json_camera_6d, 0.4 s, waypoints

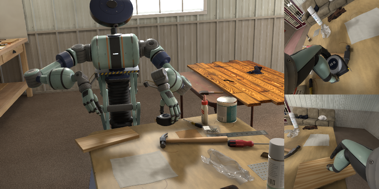R -214 90 1665, 54 82 18, -9 27 -96, 12, tips 15 27 125, 15 66 125, 6 43 75, -10 40 66. L 127 116 1649, -4 90 42, -59 -36 72, 67, tips 15 -8 124, 21 -90 125, 4 -90 125, -12 -83 122. Camera 1411, -6 -95 -30
{"right": {"position": [-0.214, 0.090, 1.665], "rotation": [0.835, -0.503, -0.224, -0.092, 0.273, -0.958], "gripper": 0.012, "thumb": [0.015, 0.027, 0.125], "index": [0.015, 0.066, 0.125], "middle": [0.006, 0.043, 0.075], "ring": [-0.010, 0.040, 0.066]}, "left": {"position": [0.127, 0.116, 1.649], "rotation": [-0.803, 0.221, -0.554, -0.595, -0.364, 0.717], "gripper": 0.067, "thumb": [0.015, -0.008, 0.124], "index": [0.021, -0.090, 0.125], "middle": [0.004, -0.090, 0.125], "ring": [-0.012, -0.083, 0.122]}}

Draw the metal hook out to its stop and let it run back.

{"right": {"position": [-0.240, 0.118, 1.666], "rotation": [0.764, -0.583, -0.277, -0.134, 0.277, -0.952], "gripper": 0.012, "thumb": [0.015, 0.027, 0.125], "index": [0.015, 0.066, 0.125], "middle": [0.006, 0.043, 0.075], "ring": [-0.010, 0.041, 0.066]}, "left": {"position": [0.026, 0.121, 1.653], "rotation": [-0.739, 0.235, -0.631, -0.670, -0.347, 0.656], "gripper": 0.052, "thumb": [0.016, -0.037, 0.120], "index": [0.021, -0.070, 0.124], "middle": [0.005, -0.077, 0.124], "ring": [-0.012, -0.084, 0.122]}}
